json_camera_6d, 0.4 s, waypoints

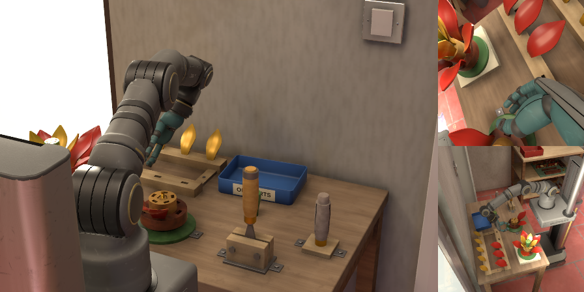R -158 22 1523, -37 70 -61, -24 56 79, 20, tips 13 23 104, 18 55 105, 3 56 105. Base. Camera 1592, -1 -90 -43
{"arm": {"position": [-0.158, 0.022, 1.523], "rotation": [-0.899, -0.437, 0.041, -0.238, 0.563, 0.792], "gripper": 0.020, "thumb": [0.013, 0.023, 0.104], "index": [0.018, 0.055, 0.105], "middle": [0.003, 0.056, 0.105]}, "base": [0.000, 0.000, 0.000]}

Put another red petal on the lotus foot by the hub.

{"arm": {"position": [-0.145, 0.006, 1.594], "rotation": [-0.558, -0.661, 0.501, 0.096, 0.548, 0.831], "gripper": 0.020, "thumb": [0.012, 0.024, 0.105], "index": [0.018, 0.055, 0.105], "middle": [0.003, 0.056, 0.105]}, "base": [0.000, 0.000, 0.000]}
